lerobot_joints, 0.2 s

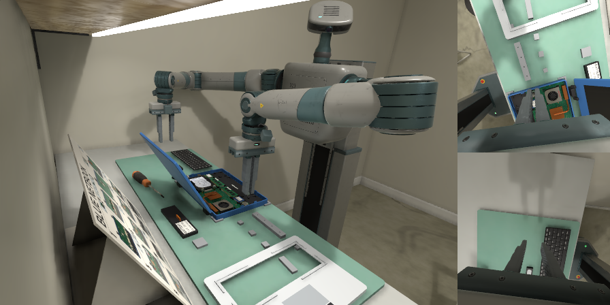R joints 81 64 -78 111 -93 95 -42, 547 -390 102, 0 0 -100, -100 2 0, 38. L joints 97 38 -101 124 90 -81 -13, 493 151 89, 0 0 -100, 99 -14 0, 8. Torso joints 671. Base. Camera 955 699 462, -54 -77 -34, -83 55 6
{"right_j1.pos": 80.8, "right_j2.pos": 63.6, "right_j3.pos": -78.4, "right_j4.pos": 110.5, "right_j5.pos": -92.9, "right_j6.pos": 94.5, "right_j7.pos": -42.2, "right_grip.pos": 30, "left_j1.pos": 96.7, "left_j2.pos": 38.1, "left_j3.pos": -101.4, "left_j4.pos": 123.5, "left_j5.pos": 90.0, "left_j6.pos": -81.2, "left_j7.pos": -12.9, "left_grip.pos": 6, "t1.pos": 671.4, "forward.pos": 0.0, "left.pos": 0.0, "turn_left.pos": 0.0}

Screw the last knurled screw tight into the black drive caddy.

{"right_j1.pos": 80.7, "right_j2.pos": 63.6, "right_j3.pos": -78.4, "right_j4.pos": 110.5, "right_j5.pos": -93.0, "right_j6.pos": 94.4, "right_j7.pos": -42.3, "right_grip.pos": 30, "left_j1.pos": 96.0, "left_j2.pos": 31.2, "left_j3.pos": -100.5, "left_j4.pos": 120.1, "left_j5.pos": 90.9, "left_j6.pos": -81.0, "left_j7.pos": 20.8, "left_grip.pos": 0, "t1.pos": 672.6, "forward.pos": 0.0, "left.pos": 0.1, "turn_left.pos": 0.0}
